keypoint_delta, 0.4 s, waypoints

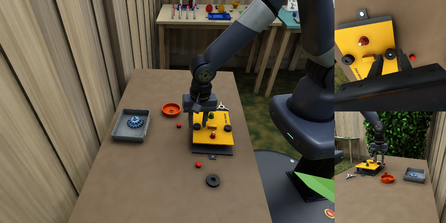R 101 548 588, 0 100 0, -100 0 -4, 38. Base. Camera 617, -1 64 77, 100 2 0

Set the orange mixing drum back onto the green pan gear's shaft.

R477470536548501521452501481 B500500500
